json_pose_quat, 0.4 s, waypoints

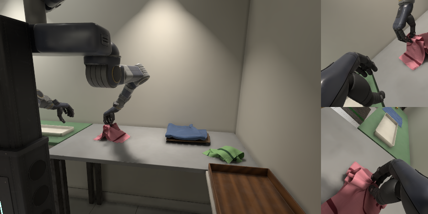R 579 5 872, 0 -1 -100, 3 100 -1, 0, tips 17 45 121, 23 60 125, 5 59 125, -13 54 122, -28 56 110. L 426 208 952, 34 -7 -94, -92 19 -35, 49, tips 15 -15 124, 21 -79 125, 4 -79 125, -12 -79 122, -28 -81 110. Base. Camera -549 -515 1259, 97 14 -21, 15 -99 2
{"right": {"position": [0.579, 0.005, 0.872], "rotation": [0.001, -0.016, -1.000, 0.003], "gripper": 0.000, "thumb": [0.017, 0.045, 0.121], "index": [0.023, 0.060, 0.125], "middle": [0.005, 0.059, 0.125], "ring": [-0.013, 0.054, 0.122], "little": [-0.028, 0.056, 0.110]}, "left": {"position": [0.426, 0.208, 0.952], "rotation": [0.110, -0.623, 0.762, -0.137], "gripper": 0.049, "thumb": [0.015, -0.015, 0.124], "index": [0.021, -0.079, 0.125], "middle": [0.004, -0.079, 0.125], "ring": [-0.012, -0.079, 0.122], "little": [-0.028, -0.081, 0.110]}, "base": [0.000, 0.000, 0.000]}

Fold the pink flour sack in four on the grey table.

{"right": {"position": [0.575, 0.003, 0.908], "rotation": [0.001, -0.021, -1.000, -0.006], "thumb": [0.019, 0.070, 0.107], "index": [0.020, 0.040, 0.117], "middle": [0.005, 0.049, 0.120]}, "left": {"thumb": [0.015, -0.014, 0.124], "middle": [0.004, -0.078, 0.125], "ring": [-0.013, -0.079, 0.122]}}
